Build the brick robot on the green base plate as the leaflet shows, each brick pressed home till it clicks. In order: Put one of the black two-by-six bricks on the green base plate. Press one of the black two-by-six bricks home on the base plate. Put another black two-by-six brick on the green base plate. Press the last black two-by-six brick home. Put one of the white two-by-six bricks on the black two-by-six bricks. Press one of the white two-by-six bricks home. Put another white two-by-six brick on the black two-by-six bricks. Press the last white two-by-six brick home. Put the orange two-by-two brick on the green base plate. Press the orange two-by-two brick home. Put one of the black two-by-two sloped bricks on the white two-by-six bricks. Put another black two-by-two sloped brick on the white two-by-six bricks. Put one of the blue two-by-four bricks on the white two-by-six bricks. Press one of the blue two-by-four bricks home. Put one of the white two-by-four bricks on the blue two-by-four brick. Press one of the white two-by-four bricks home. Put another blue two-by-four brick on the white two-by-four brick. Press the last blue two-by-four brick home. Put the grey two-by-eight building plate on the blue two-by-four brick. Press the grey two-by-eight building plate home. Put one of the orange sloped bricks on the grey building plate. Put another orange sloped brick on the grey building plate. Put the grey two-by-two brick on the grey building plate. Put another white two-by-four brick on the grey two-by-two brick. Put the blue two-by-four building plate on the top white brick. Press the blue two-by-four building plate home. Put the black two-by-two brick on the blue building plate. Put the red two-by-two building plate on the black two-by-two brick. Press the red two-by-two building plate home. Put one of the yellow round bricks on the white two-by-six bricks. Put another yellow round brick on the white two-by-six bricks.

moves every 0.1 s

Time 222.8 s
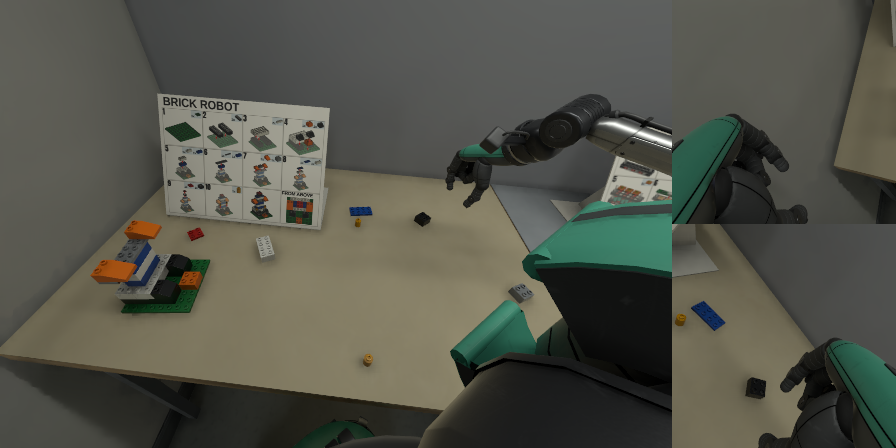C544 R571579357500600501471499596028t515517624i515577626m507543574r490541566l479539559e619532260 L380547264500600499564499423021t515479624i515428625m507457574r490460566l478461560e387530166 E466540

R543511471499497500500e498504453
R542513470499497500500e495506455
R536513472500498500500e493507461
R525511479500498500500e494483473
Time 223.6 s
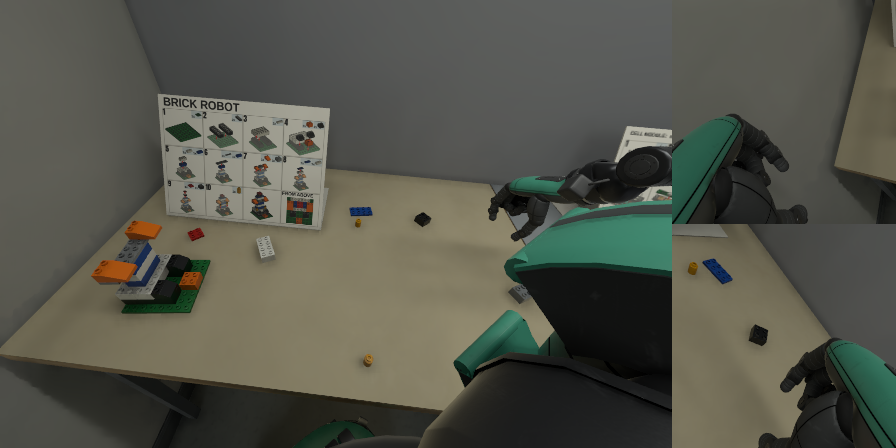C544 R592586341500600500466500594028t515517624i515577626m507543574r490541566l479539559e616526237 L380547264500600499564499423021t515479624i515428625m507457574r490460566l478461560e387530166 E466540

hold
hold
hold
B499500493
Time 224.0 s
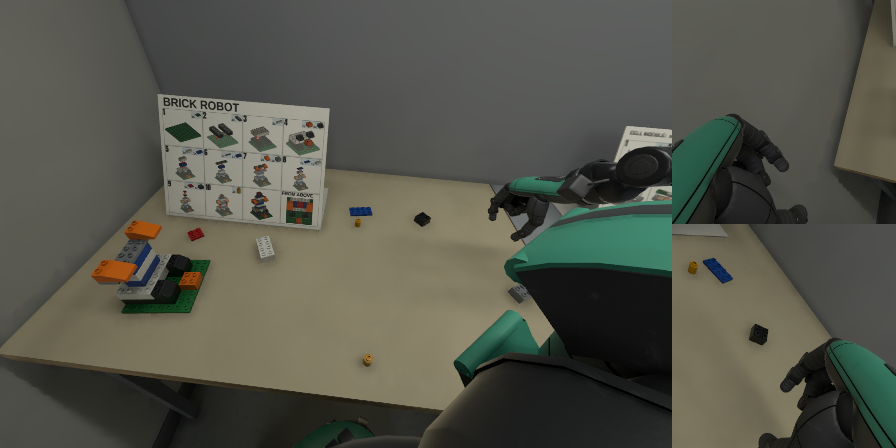C544 R592586341500600500466500594028t515517624i515577626m507543574r490541566l479539559e616526238 L380547264500600499564500423021t515479624i515428625m507457574r490460566l478461560e387530166 E466540

B497501477
B494502460
B492502450
B492502448
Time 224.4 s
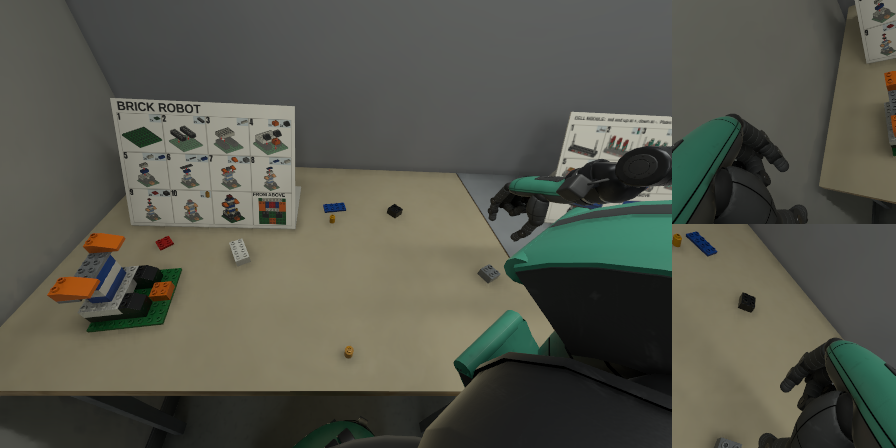C544 R592586341500600500466500594028t515517624i515577626m507543574r490541566l479539559e616526240 L380547264500600500564499423021t515479624i515428625m507457574r490460566l478461560e388530164 E466540

B494502455
B496501471
hold
hold
